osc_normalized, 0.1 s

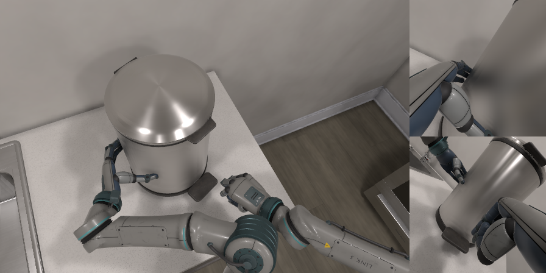R 400 303 1048, 16 45 -88, 28 83 48, 0, tips 21 45 80, 18 50 119, 6 36 86, -9 31 78, -19 32 71. L 392 550 1083, 86 -38 -35, -40 -92 0, 93, tips 15 24 115, 20 -120 108, 4 -120 113, -12 -115 113, -29 -111 92. Camera 126 283 1829, 46 15 -87, 38 -92 4

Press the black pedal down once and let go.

[0.001, 0.001, -0.003, 0.000, 0.000, 0.000, 1.00, 0.000, 0.000, 0.000, 0.000, 0.000, 0.000, 0.000, 0.000, 0.000, 0.000, 0.000, 0.000, 0.000, 0.000, 0.000, 0.000, 0.000, 0.000, 0.000, 0.000, 0.000, -1.00, -0.001, -0.006, 0.001, 0.000, 0.000, 0.000, 0.000, 0.000, 0.000, 0.000, 0.000, 0.000, 0.000, 0.000, 0.000]
